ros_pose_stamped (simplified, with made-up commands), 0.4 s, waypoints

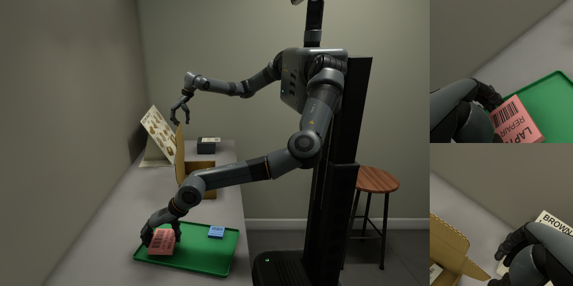R 596 -198 1089, -20 13 -97, 98 -2 -20, 29, tips 17 24 123, 26 69 125, 6 70 124, -15 70 121. L 636 382 863, 1 -5 -100, -99 11 -2, 74, tips 17 0 124, 28 -90 125, 6 -91 125, -17 -91 121. Base. Camera 490 1115 1462, -4 -94 -35, -100 5 -2
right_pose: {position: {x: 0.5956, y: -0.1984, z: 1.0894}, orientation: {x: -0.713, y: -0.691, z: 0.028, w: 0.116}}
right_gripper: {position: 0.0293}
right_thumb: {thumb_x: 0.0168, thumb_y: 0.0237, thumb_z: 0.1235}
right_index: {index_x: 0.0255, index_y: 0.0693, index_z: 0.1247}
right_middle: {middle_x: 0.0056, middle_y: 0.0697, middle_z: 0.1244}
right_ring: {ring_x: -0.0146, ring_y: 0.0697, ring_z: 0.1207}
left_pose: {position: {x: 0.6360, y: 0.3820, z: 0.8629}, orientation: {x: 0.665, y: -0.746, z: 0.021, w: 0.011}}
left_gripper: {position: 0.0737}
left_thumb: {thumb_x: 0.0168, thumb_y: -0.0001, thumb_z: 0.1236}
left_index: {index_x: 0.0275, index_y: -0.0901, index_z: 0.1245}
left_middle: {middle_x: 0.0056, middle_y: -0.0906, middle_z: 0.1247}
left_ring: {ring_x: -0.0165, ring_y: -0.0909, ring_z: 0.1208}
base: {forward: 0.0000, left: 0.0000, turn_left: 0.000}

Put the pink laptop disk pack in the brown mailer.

right_pose: {position: {x: 0.5951, y: -0.1985, z: 1.0893}, orientation: {x: -0.713, y: -0.691, z: 0.028, w: 0.116}}
right_gripper: {position: 0.0300}
right_thumb: {thumb_x: 0.0161, thumb_y: 0.0240, thumb_z: 0.1230}
right_index: {index_x: 0.0259, index_y: 0.0702, index_z: 0.1250}
right_middle: {middle_x: 0.0056, middle_y: 0.0698, middle_z: 0.1242}
right_ring: {ring_x: -0.0149, ring_y: 0.0695, ring_z: 0.1206}
left_pose: {position: {x: 0.6362, y: 0.3820, z: 0.8685}, orientation: {x: 0.665, y: -0.746, z: 0.021, w: 0.011}}
left_gripper: {position: 0.0593}
left_thumb: {thumb_x: 0.0177, thumb_y: -0.0170, thumb_z: 0.1244}
left_index: {index_x: 0.0266, index_y: -0.0810, index_z: 0.1249}
left_middle: {middle_x: 0.0056, middle_y: -0.0853, middle_z: 0.1247}
left_ring: {ring_x: -0.0166, ring_y: -0.0884, ring_z: 0.1209}
base: {forward: 0.0001, left: 0.0000, turn_left: 0.000}
